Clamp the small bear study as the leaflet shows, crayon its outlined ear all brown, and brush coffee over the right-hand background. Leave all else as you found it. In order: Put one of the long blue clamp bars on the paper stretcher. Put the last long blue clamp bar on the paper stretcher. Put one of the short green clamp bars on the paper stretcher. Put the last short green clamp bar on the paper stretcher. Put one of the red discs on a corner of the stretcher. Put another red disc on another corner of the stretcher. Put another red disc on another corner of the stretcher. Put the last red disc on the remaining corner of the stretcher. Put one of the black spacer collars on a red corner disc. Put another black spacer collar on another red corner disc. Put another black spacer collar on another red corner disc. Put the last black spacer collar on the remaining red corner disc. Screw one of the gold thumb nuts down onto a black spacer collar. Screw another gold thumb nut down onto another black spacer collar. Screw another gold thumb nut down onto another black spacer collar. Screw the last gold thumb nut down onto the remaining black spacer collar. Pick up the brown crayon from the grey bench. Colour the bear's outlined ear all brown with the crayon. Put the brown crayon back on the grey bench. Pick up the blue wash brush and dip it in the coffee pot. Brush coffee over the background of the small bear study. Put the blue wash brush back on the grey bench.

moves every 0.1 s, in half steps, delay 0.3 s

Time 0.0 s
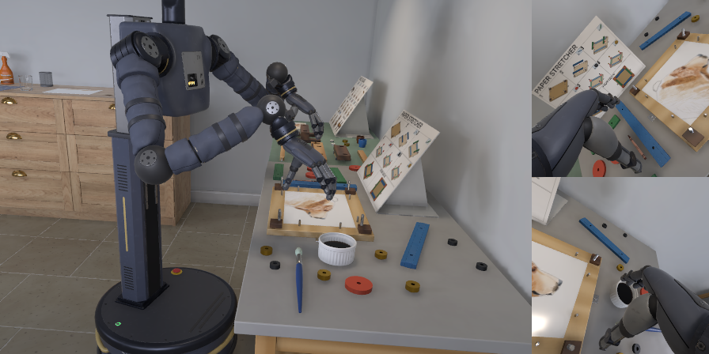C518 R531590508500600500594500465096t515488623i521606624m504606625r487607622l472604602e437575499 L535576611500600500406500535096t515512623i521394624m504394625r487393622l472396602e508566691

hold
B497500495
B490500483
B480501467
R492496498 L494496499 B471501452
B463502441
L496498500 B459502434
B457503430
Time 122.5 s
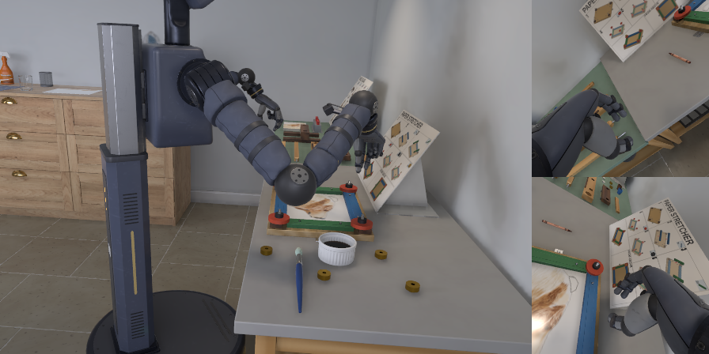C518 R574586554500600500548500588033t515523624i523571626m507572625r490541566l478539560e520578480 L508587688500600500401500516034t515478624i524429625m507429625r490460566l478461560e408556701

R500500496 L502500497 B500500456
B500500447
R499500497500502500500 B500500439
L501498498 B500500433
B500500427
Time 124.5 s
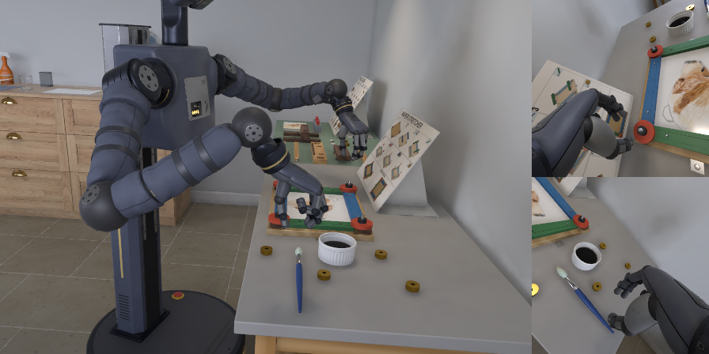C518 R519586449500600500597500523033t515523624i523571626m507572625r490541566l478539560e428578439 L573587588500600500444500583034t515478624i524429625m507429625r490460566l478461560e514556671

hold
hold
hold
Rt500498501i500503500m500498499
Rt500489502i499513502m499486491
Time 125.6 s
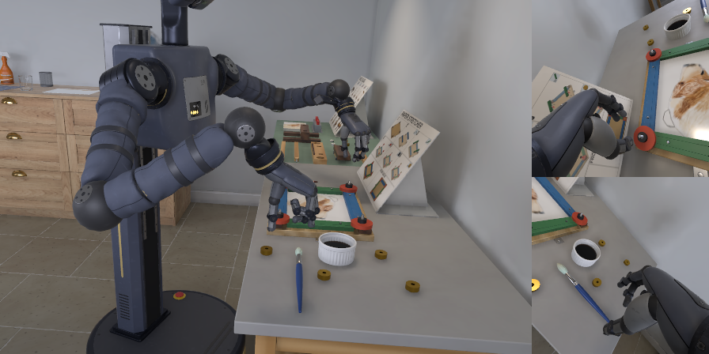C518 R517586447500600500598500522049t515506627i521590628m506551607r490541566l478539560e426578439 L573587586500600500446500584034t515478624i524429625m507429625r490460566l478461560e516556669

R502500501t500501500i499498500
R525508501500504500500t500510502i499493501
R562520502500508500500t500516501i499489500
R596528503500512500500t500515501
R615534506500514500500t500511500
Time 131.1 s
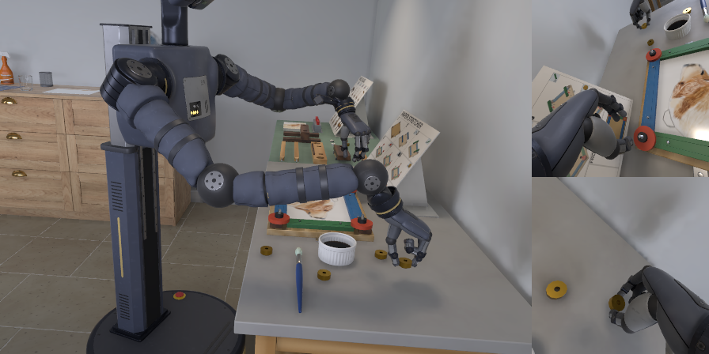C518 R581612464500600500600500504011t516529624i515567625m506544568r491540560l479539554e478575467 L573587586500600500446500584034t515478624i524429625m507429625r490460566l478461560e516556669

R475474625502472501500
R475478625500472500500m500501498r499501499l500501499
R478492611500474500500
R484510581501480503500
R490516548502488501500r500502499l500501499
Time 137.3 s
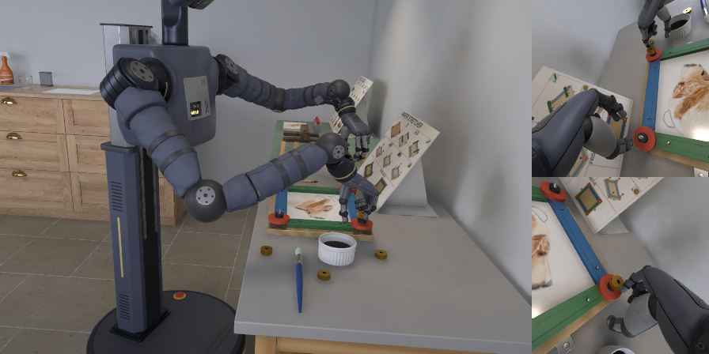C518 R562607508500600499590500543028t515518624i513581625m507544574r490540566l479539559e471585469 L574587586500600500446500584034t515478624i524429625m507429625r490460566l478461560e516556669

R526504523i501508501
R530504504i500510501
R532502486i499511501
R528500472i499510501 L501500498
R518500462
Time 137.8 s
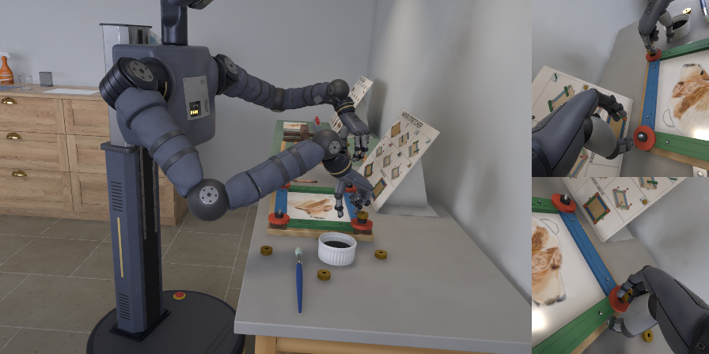C518 R562607517500600500590500544023t515519624i517569625m507544574r490540566l479539559e473586473 L573587586500600500446500584034t515478624i524429625m507429625r490460566l478461560e516556669

R505500461i498500500
R490500471i498498499
R478500482i498496499
R473500498i500496500
R472500509i501493500
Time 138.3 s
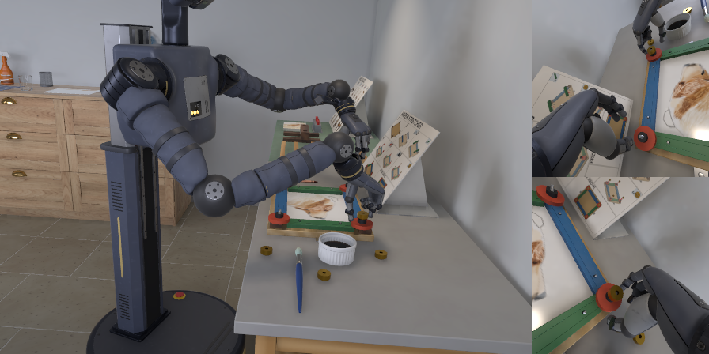C518 R567608511500600500590500544029t515519624i516583626m507544574r490540566l479539559e475583472 L574587586500600500446500584034t515478624i524429625m507429625r490460566l478461560e516556669

R474500524i503492500 L499500502
R479498539502496501500i503491500
R490484545502490501500
R507472535499486502500
R546478525500480500500i501505501
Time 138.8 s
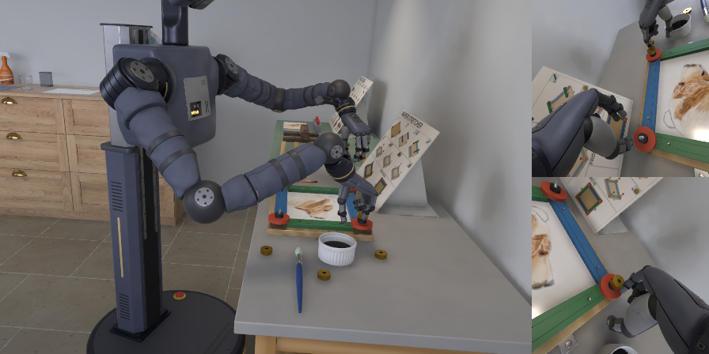C518 R561607508500600499591500542027t515518624i513577625m507544574r490540566l479539559e471586469 L574587585500600500446500584034t515478624i524429625m507429625r490460566l478461560e516556669

R570494516500482500500i500502500
R551516505500502500500i499502500
R517530494500522500500 L498498499
R500524493501520498500
R498508496
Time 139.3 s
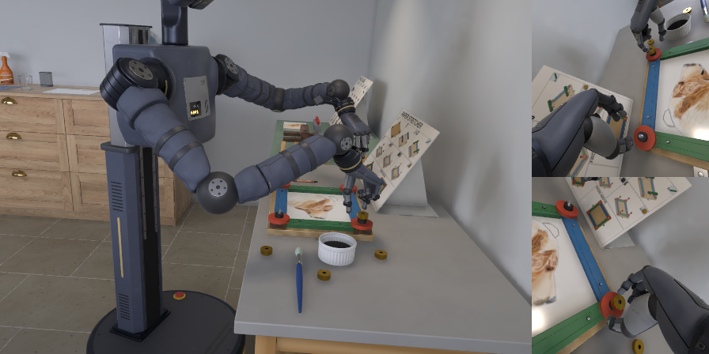C518 R568604517500600500584500554025t515519624i516574625m507544574r490540566l479539559e479581474 L573587586500600500446500584034t515478624i524429625m507429625r490460566l478461560e516556669

L501500498
hold
hold
R500500500
R500500500t500505500i500495500 L499500502
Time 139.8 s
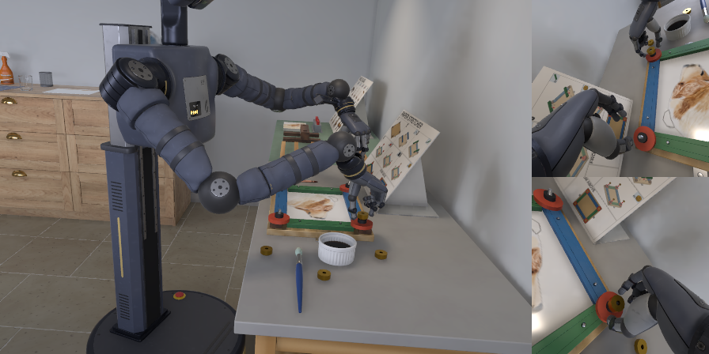C518 R570608516500600500590500544026t515519624i515575625m507544574r490540566l479539559e478582476 L573587586500600500446500584034t515478624i524429625m507429625r490460566l478461560e516556669

L499500502
Ri500495500
Rt500504500i500495500
Ri500495500
Rt500503500i500495500
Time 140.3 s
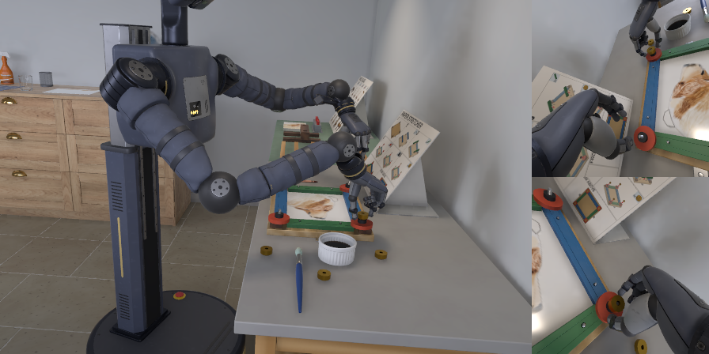C518 R570608516500600500590500544020t515522624i515572625m507544574r490540566l479539559e478582476 L573587586500600500446500584034t515478624i524429625m507429625r490460566l478461560e516556669

Rt499504500i500495500
Ri500499500
Rt500505499i501494498
R500500500t502516495i503482494m500500497r500500498l500500498
Rt503527490i505472489r500500497
Rt503529489i505470488m500500497l501500497
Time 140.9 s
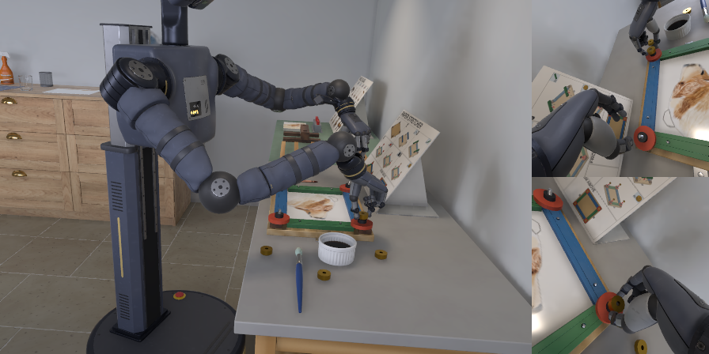C518 R570608516500600500590500544013t515527625i515566626m507544574r490540566l479539559e478582476 L573587586500600500446500584034t515478624i524429625m507429625r490460566l478461560e516556669

R499500502500510500500t503529489m500500497r500500497
R498502503500530500500t506529489i500471487m500500497r500500497l501500498
R500502500500544500500m500500497l500500498
R501502498500548500500m500500497r500500497l500500498
R500502500499550502500
R500502500499550502500i505472488m500500497r500500497l500501498
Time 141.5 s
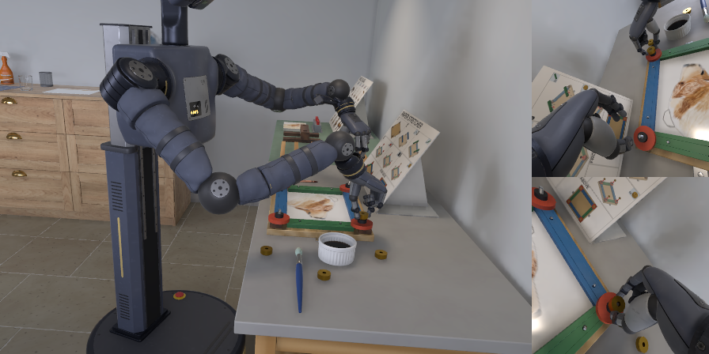C518 R570608516500600500594500535011t513528624i515564625m507544569r490540562l479540556e478583477 L573587586500600500446500584034t515478624i524429625m507429625r490460566l478461560e516556669

R500502500500548500500
R500502500500548500500m500500497r499501498l500501498
R500502500500550500500
R499502502500550500500e517490519
R499502502499548502500t507530488m500501499r500501499l500501499e524476503
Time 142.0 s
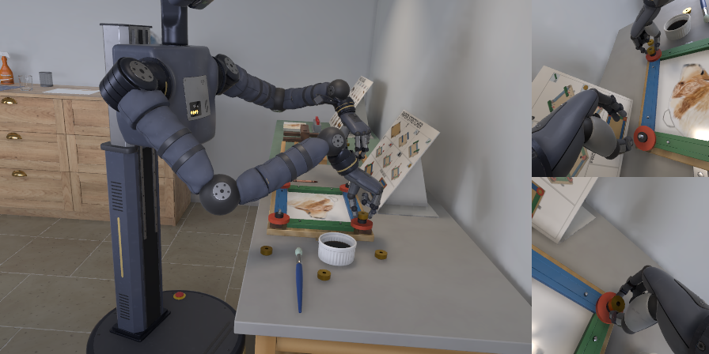C518 R570608516500600500599500490011t514528624i517564625m507544565r491540558l479540553e478587484 L573587586500600500446500584034t515478624i524429625m507429625r490460566l478461560e516556669

R500502500499548502500e530470501
R500502500499548502500e532468505
R502502501499548502500t508529488i503471487r500502499e533464508
R502502501500550500500e532462512
R500502500500550500500e532462517
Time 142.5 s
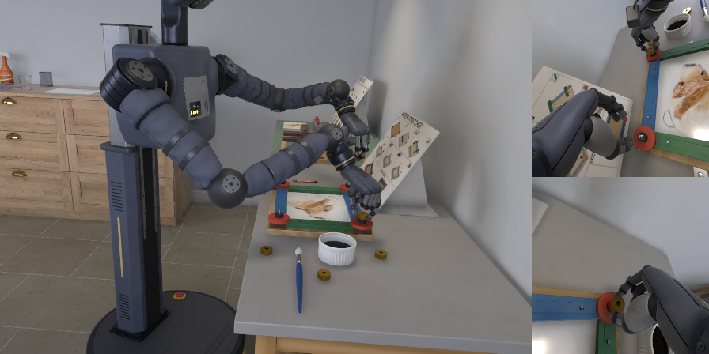C518 R570608516500600500585500447011t514528624i518564625m507545563r490542556l478542551e482583488 L573587586500600500446500584034t515478624i524429625m507429625r490460566l478461560e516556669

R500500500499538502500i505472488e526468515
hold
R502500501502504501500
hold
hold
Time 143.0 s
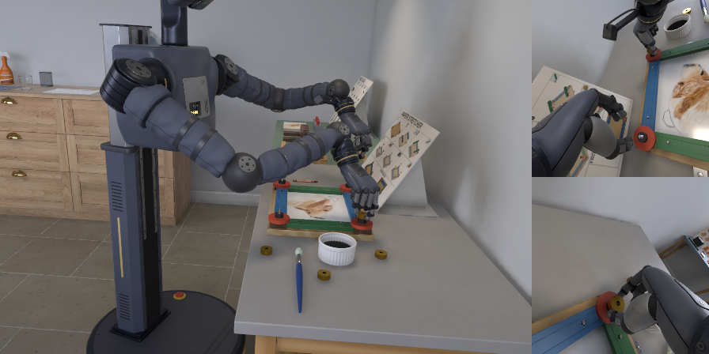C518 R570608516500600500555499416011t518528624i515564625m507545563r490543556l478542551e490574491 L573587586500600500446500584034t515478624i524429625m507429625r490460566l478461560e516556669

R505502503500502500500t501515496i501485495
R506502501500504500500t499500500i499500500e508488502
R506502501500500500500t500499500i500501500e509484493
R504502500502488501500t502498500i501503500e503486479
R502502501502458501500t502497500i501503500e493486445
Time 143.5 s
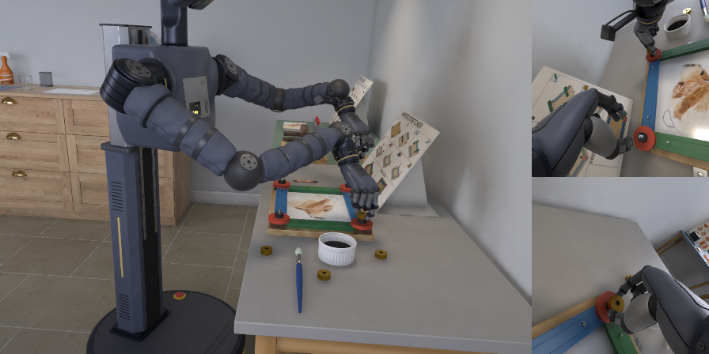C518 R569608516500600500552500415012t518528624i517564625m507545563r490543556l478542551e491574492 L573587586500600500446500584034t515478624i524429625m507429625r490460566l478461560e516556669

R500500500500428500500t501493500i500508500m500499503r500499502l500499501
R498500496500414500500t499493500i499508500m500499507r500496503l501497503e471496415
R497500498502410501500t498495500i498506500m500498507r500499505l500499504 L499498497
R500498500502410501500t498498500m499499507r500499504l500499503
R500500500500410500500t498500500m499500505r500501505l500501504
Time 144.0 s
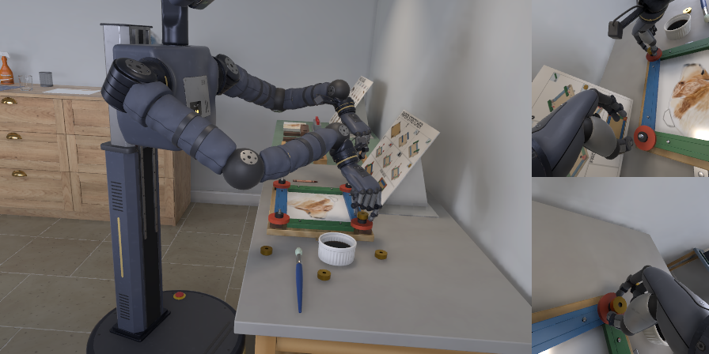C518 R571608516500600500573500432019t518523624i517569626m507545563r490543556l478542551e490571482 L574587586500600500446500584034t515478624i524429625m507429625r490460566l478461560e516556669

R500498500501410498500r500499505l501499504
R500498500503410499500l501499504
R501498498503412499500r500500502
R501498498501420498500m500500501r500500501
hold
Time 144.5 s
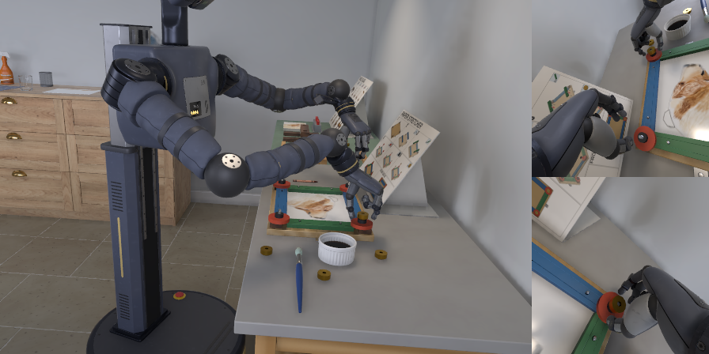C518 R570609516500600499600501508026t515518624i515575626m506543573r490541564l478540557e482568465 L574587586500600500446500584034t515478624i524429625m507429625r490460566l478461560e516556669

R502498501503496499500 L499500502
R499500502502508501500
R500500500500506500500
hold
R500500500
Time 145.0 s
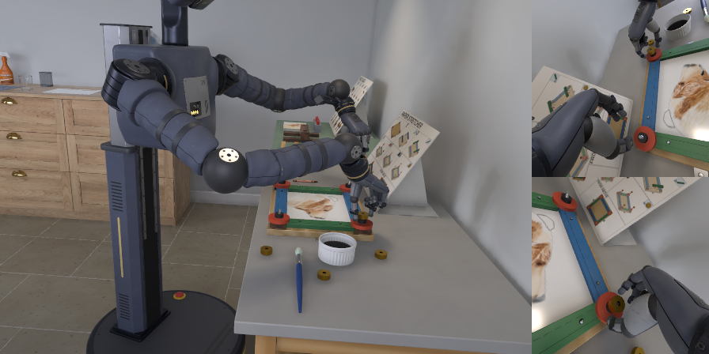C518 R570608516500600500584500555026t515518624i515575626m506543574r490540566l479539560e482565462 L573587586500600500446500584034t515478624i524429625m507429625r490460566l478461560e516556669

Rt500504500i500496500
Rt500505500i500495500
Ri500495500
Rt500504500i500495500
Rt500503500i500495500
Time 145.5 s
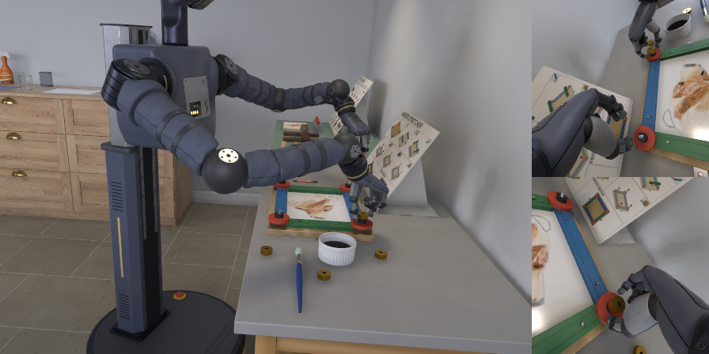C518 R570608516500600500585500552023t515520624i516574626m506543574r490540566l479539560e482565462 L573587586500600500446500584034t515478624i524429625m507429625r490460566l478461560e516556669

Rt499503500i499494500
Rt500504500i500494500
Rt500499500i500494500
Rt500504499i500494498
Rt501517496i502483494m500500498r500500498l500501498
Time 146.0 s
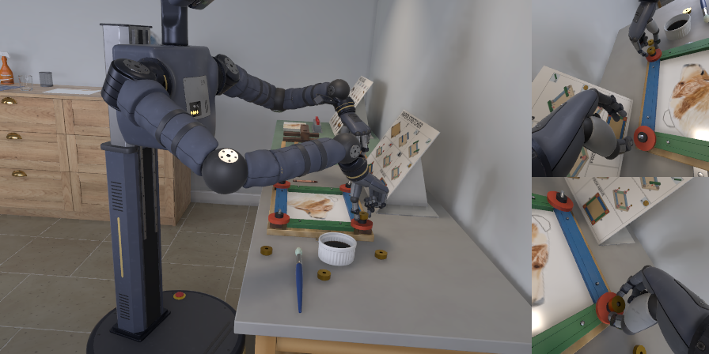C518 R570608516500600500585500552015t515525624i515566626m506543574r490540566l479539560e482565462 L573587586500600500446500584034t515478624i524429625m507429625r490460566l478461560e516556669

Rt503528491i505474489m500500497r500500497l500500497
Rt503531488i505471487l501500497
R499498502500502500500i501470486m500500497r500500497l501501497
R497498505500518500500t509528489m500500497r500500497l501501498
R500498500500538500500t512529489m500500497l500500498
R499498497500548500500t512530489i502471487m500500497r500500497l500500498
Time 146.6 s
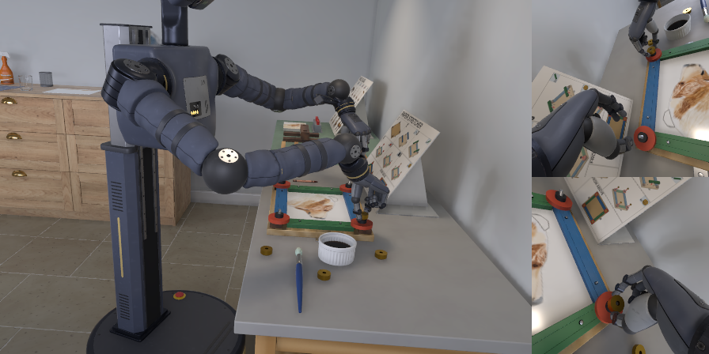C518 R571609515500600500585500552009t511529623i527562625m506543572r490540563l479539557e482565462 L573587586500600500446500584034t515478624i524429625m507429625r490460566l478461560e516556669

R498498499500550500500
R498498499500550500500m501500497r500501497l500501498
R499498502500548500500
R499498502500548500500m500500497l500501498
R499498502500548500500t504530489m500501498r499501499
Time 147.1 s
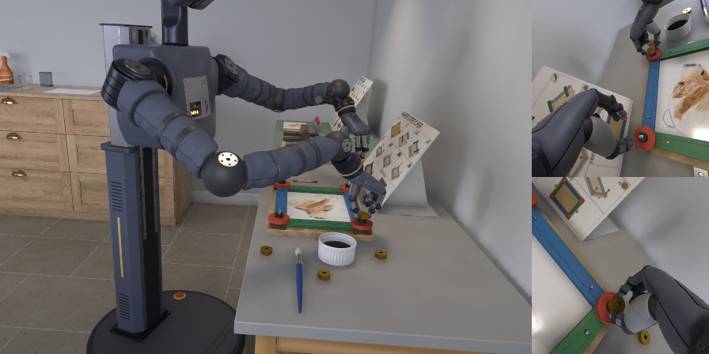C518 R570609516500600500598500522011t516527624i517563625m506543567r491540559l479540553e482567463 L573587586500600500446500584034t515478624i524429625m507429625r490460566l478461560e516556669

R499498502500550500500
R501498503500550500500
R501498503499548502500m500501499r500501499l500501500
R499498502499548502500
R499498502498550499500e520496540
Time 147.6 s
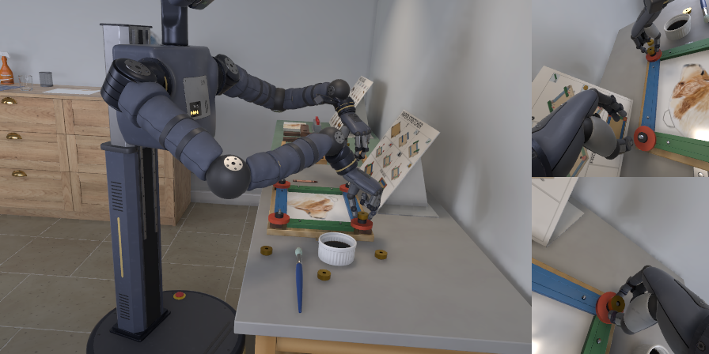C518 R570609515500600501598500482011t517527624i516563625m507544564r490541557l479541551e484571469 L573587586500600500446500584034t515478624i524429625m507429625r490460566l478461560e516556669

R499498502498550499500
R499498502499548502500
R499500502499548502500e525486540
R499500502500550500500e529470534
R499498502500546500500t509530488i504471487e527466530
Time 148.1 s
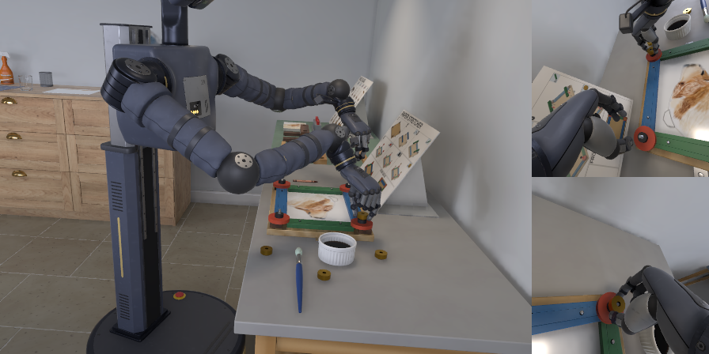C518 R570609516501600500577500436012t514527624i517563625m507545563r490542556l478542551e488571480 L573587586500600500446500584034t515478624i524429625m507429625r490460566l478461560e516556669

R499498502499528502500
hold
R498498499500502500500
hold
R497498501500502500500t508523493i503478492
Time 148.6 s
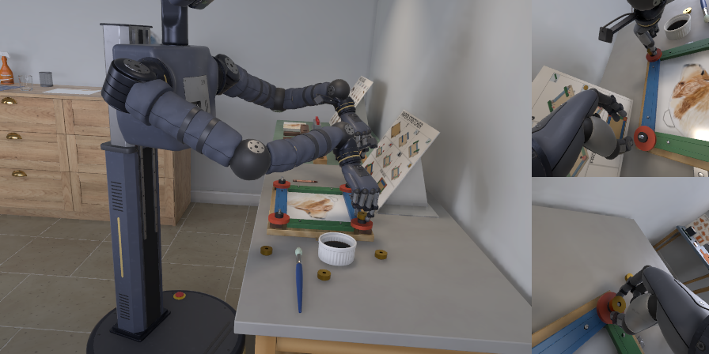C518 R570609516500600500547500412012t513527624i516563625m507545563r490542556l478542551e494566488 L574587586500600500446500584034t515478624i524429625m507429625r490460566l478461560e516556669

R499498502500506500500t503508498i501492498e506490501
R500498500500508500500t500499500i500501500e507486500
R498498499500502500500t500498500i500502500e505488496
R498498499500490500500t501497500i500503500e501488482
R499498497500460500500t501496500i500503500e494478448
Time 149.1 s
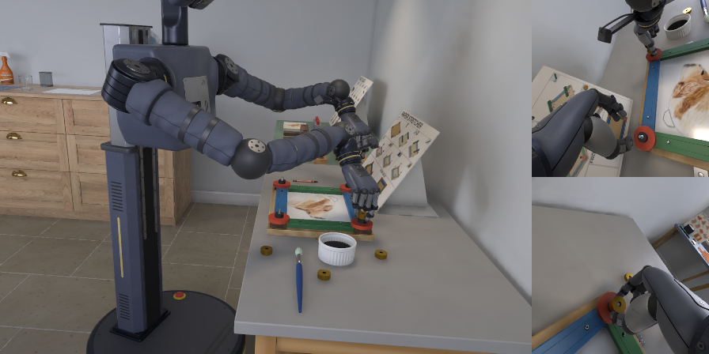C518 R570609516500600500545500411012t512527624i515564626m507545563r490542556l478542551e495565488 L573587586500600500446500584034t515478624i524429625m507429625r490460566l478461560e516556669

R498500499502428501500t501492500i500509499m500499505r500500503l501498502
R499500497502414501500t502494500m500498507r500499504l500499503e471488415 L499500497
R500500500500412500500m500498507r500500505l501498505 L498500499
R501498503500410500500t501499500m500500506r500499504l500499503
R501498503500410500500m500500505r500500503l501498503
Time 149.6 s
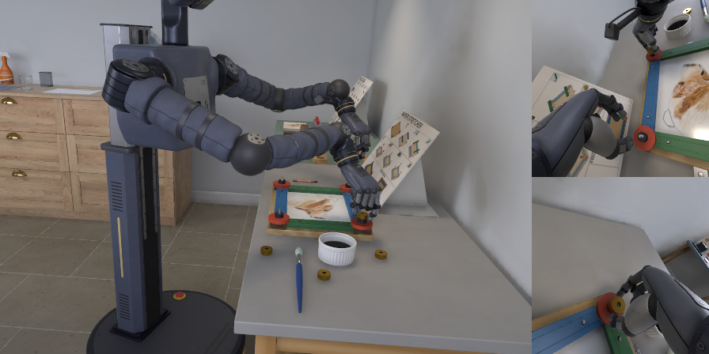C518 R570608516500600500567500426021t513521624i516570626m507545564r490542557l478542551e493561479 L573587586500600500446500584034t515478624i524429625m507429625r490460566l478461560e516556669

R500498500501410498500l500499503
R498500499503412499500r500500502
R500500500503414499500r500500502
R502498501501420498500l500500501
R503496499501454498500r500499501
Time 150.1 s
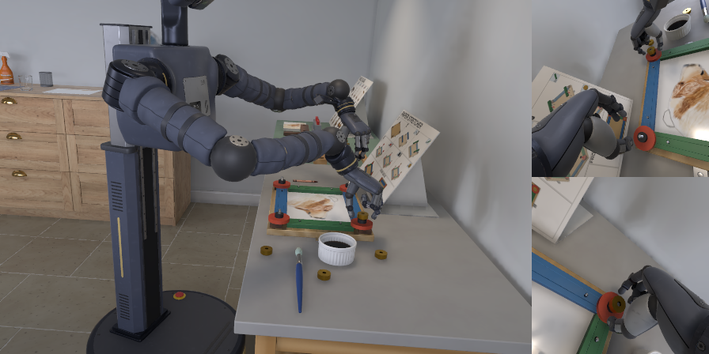C518 R570608516500600499600500499027t514518624i516576625m507543574r490542563l479539557e486559462 L573587586500600500446500584034t515478624i524429625m507429625r490460566l478461560e516556669

R501498498503494499500r500499501
R500500500503510499500
hold
Rr500500501
hold
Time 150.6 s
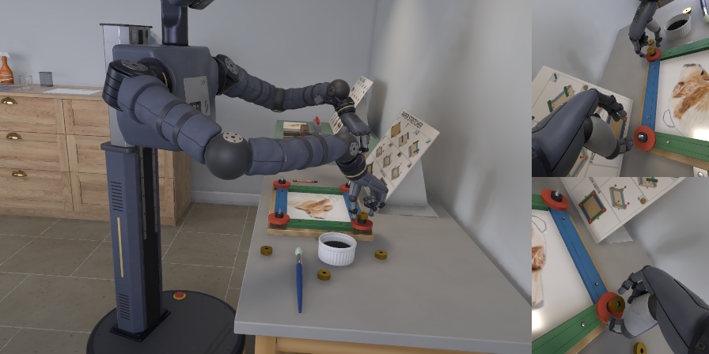C518 R570608516500600500588500548027t514518624i516576625m507543574r490541565l478539559e484556458 L573587586500600500446500584034t515478624i524429625m507429625r490460566l478461560e516556669

Rt501502501i500499501
Rt501505501i500496501 L500500500
hold
Rt500505500i499494500
Rt500506500i500494500
Ri500493500
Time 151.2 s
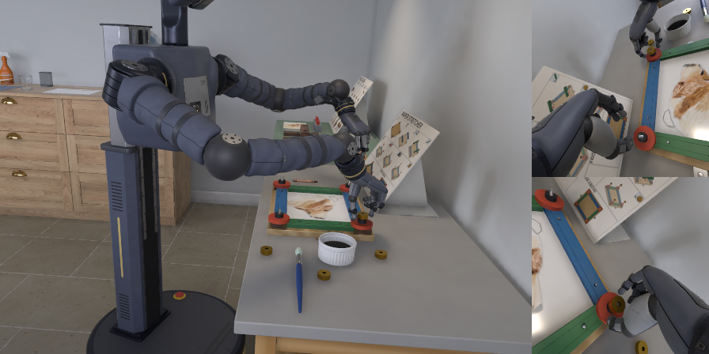C518 R570608516500600500589500545024t515519625i516575626m507543574r490541566l478539559e484557458 L573587586500600500446500584034t515478624i524429625m507429625r490460566l478461560e516556669

Rt500505500i500493500
Rt500500499i500493499
Rt500510497i501490497m499500499r500500499
Rt502522493i504479492m500500497r500500497l501501498
Rt503533488i505471487
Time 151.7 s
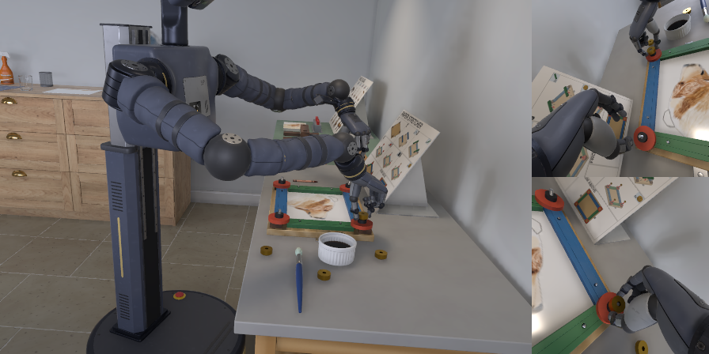C518 R570608516500600500589500545014t515526625i515566626m507543574r490541566l478539559e484557458 L573587586500600500446500584034t515478624i524429625m507429625r490460566l478461560e516556669

R498498499500516500500i505471487m500500497r500500497l501501497
R498498499500536500500m500500497r500500497
R500498500500546500500t504531488m500500497r500500497l500500498
R499498497498548499500t507531488m500500497r500500497l500500498
R500498496498540499500 L499498497
R500498493500528500500t512531488m500500497r500500497l500501498
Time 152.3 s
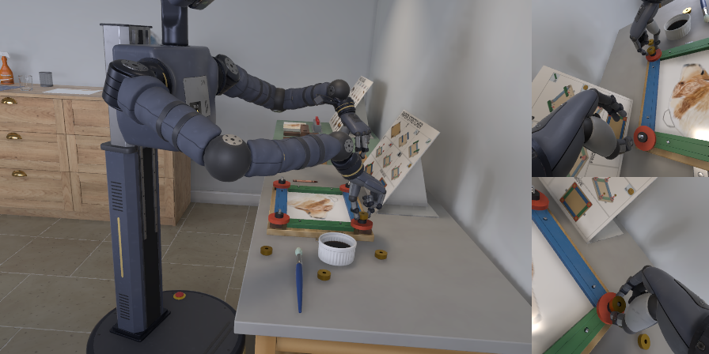C518 R570608516500600501596500529011t511527624i516564625m506543570r490541562l479540556e484557458 L573587586500600500446500584034t515478624i524429625m507429625r490460566l478461560e516556669

R500498493500520500500e504498505
R500498493499518502500m500500497r500501498l500501498
R499498495499518502500
R499498495500518500500t512531488m500501498r499501499l500501498
R499498495498528499500
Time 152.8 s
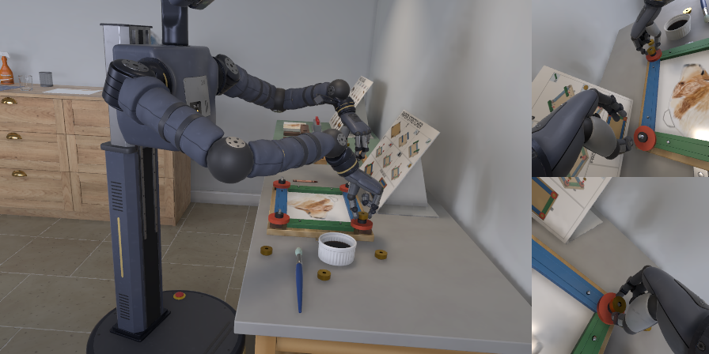C518 R570608516501600501600499502011t510528624i516564625m507543565r490541558l479541553e485559461 L573587586500600500446500584034t515478624i524429625m507429625r490460566l478461560e516556669

R499498495497542501500t513532488m500501499r500501499
R499498495499538502500
R499498495500528500500t515532487r500501499
R498498499500500500500
R498500499500490500500
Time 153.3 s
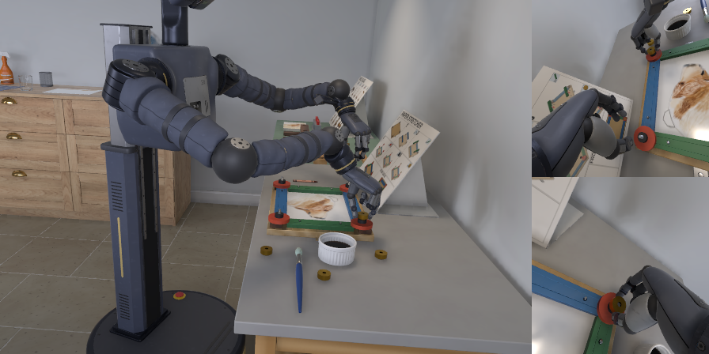C518 R570608516501600500597499477011t509528624i517564625m507544563r490542557l478542551e487560465 L574587586500600500446500584034t515478624i524429625m507429625r490460566l478461560e516556669

hold
Rt516532487i504472488
hold
hold
Rt517533487i505473489r500501500 Lt500502501i500497501m499502500
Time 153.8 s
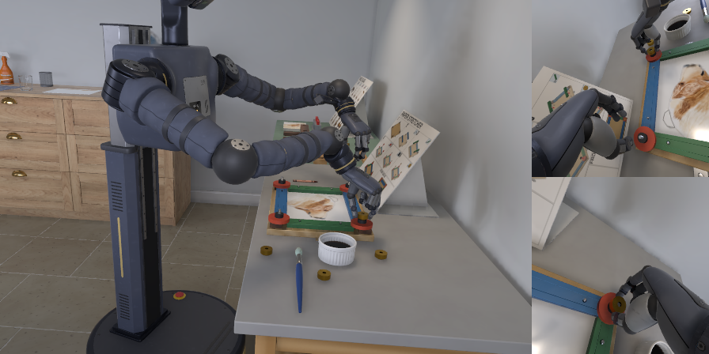C518 R570608516501600501597499475011t510528624i517564625m507545563r490543556l478542551e487561465 L573587586500600500446500584034t515478624i524429625m507429625r490460566l478461560e516556669

Lt499510502i498487502m499513492
Lt499522501i496476501m498522476
Lt500528498i494474498m500525460
Lt501524497i494479496m502514461
Rt517533487i504472488 Lm501504476
Li497495499m500500490
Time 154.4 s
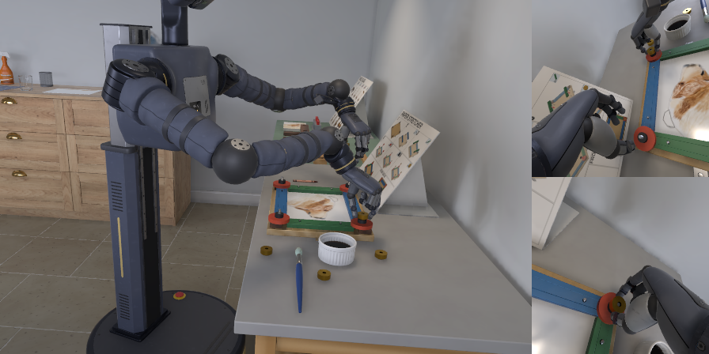C518 R570608516501600501597499476012t511527624i517564625m507545563r490543556l478542551e487561465 L573587586500600500446500584044t514488626i522415628m504443615r490460566l478461560e516556669

Lm500500497
R498498499t514530489i505476490 Lt500499500i499506501m500500498
Rt508514497i501489497 Lt500490501i500512501
R498496499t500499500i499500500 Lt500485501i500512501
Rt499498500i497502500 Lt499485501i500509500
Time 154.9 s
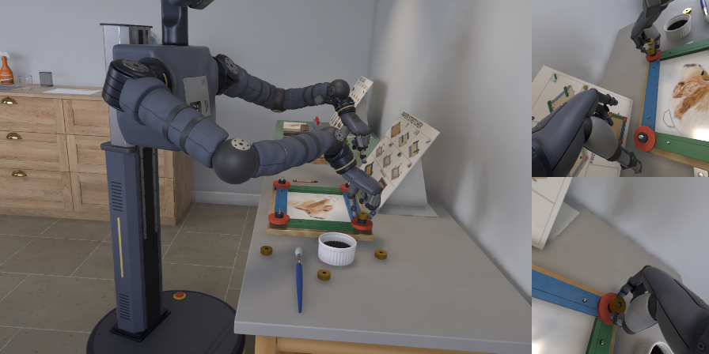C518 R570608516501600500597499476012t512527624i515564625m507545563r490543556l478542551e487561465 L573587586500600500446500584072t515512623i515395624m506456575r490460566l478461560e516556669

R500498500t500497500i499502500 Lt500487500i500510499
R500494500t501496500i499503500 Lt500487500i500510500
R498484499t502491499i499509499m500499504r500499502l500499501 Lt500488500i500510500
R488470474t502492500i499509499m500499506r500498506l501498505 L500504469500496500500t500496500i500502500
R473458440t502495500i500506500m500500507r500499504l500498504 L502508431500492500500t500502500i500501500
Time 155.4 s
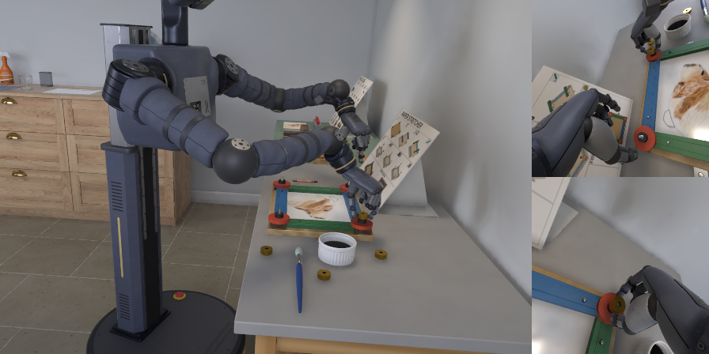C518 R570608516501600500597499475016t511524624i516567626m507545563r490543556l478542551e487561465 L574587586500600500446500584046t515495624i515412626m506456574r490460566l478461560e516556669

R461458409t502499500m500500506r500498506l500500504e453474426 L501512393500488500500t500498500i500504500
R454464393t501501500m500500505r500499505l500499504 L501516373501486498500
R453468388t501501500r500498503l501499504 L502518368501484498500t500501500i500501500
R452472390499500502500m500500502r500500502 L502518368500484500500t500495499i500505499r500500499l501500499
R450476389 L502520368498484499500t500498500i500501500r499500500l501500500
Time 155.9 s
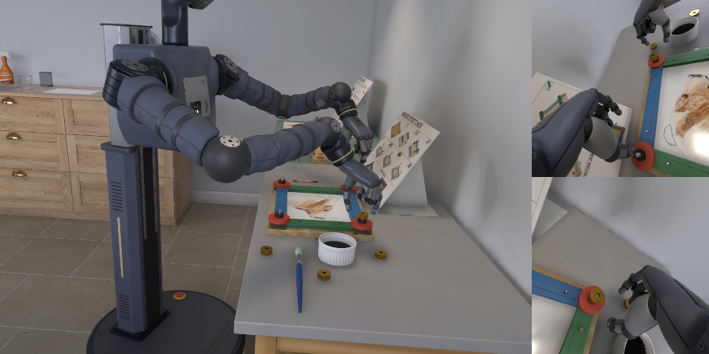C518 R566601508501600500597499475029t514516624i515576625m507544569r490542561l478540555e481557455 L574588577499600500443500582034t515487624i515419626m506456574r490460566l478461560e522563659

R450478389l500500501e417472439 L502522368499484497500t500498500
R449478386 L501524370501484498500r500500501
R451478387 L501526370501484498500
R450478389 L502530371498484499500
R452478390 L502534371498486499500
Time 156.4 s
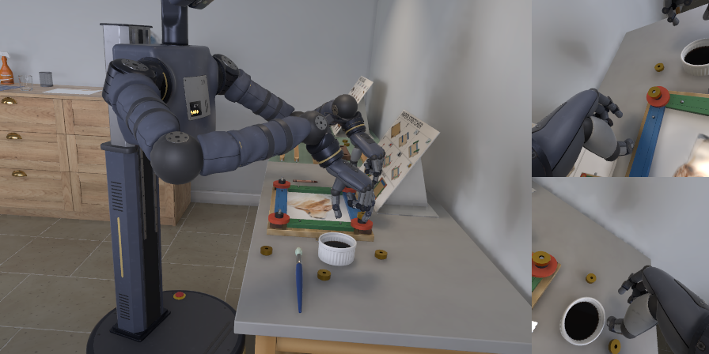C518 R552593475501600500597499475027t515517624i515576626m507543574r490540566l479539559e460552436 L575594537499600500430499572027t515482624i515424626m506456574r490460566l479461560e533572627

R458482403 L503540374499486497500
R466488424 L501546377499486497500
R479492453499500502500 L501552401498488499500
L502554431498490499500e480486432
R500498500e499492497 L504540465e492488467
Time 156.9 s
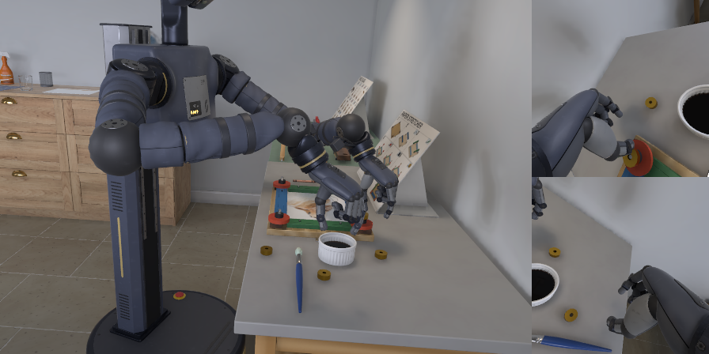C518 R539587445500600500597500475027t515517624i515576626m507543574r490540566l479539560e439546427 L575602502499600501421499561028t515483624i515424626m506456574r490460566l479461560e533573592

L503518490
hold
hold
hold
hold
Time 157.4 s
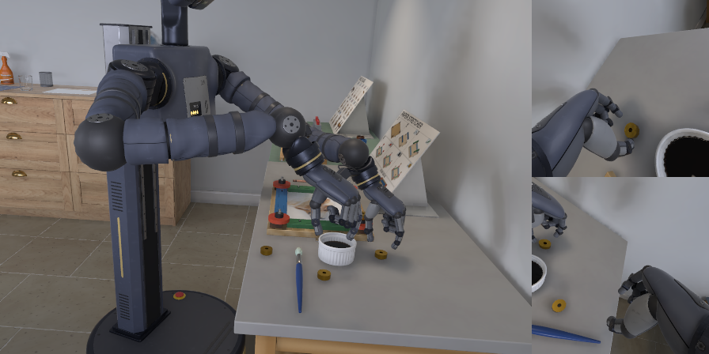C518 R537586439500600500597500475027t515517624i515576626m507543574r490540566l479539560e435543426 L576613486500600500417500556028t515483624i515424626m506456574r490460566l479461560e528569576

hold
R501500503 L502502501
hold
hold
hold
L500516500e503496502
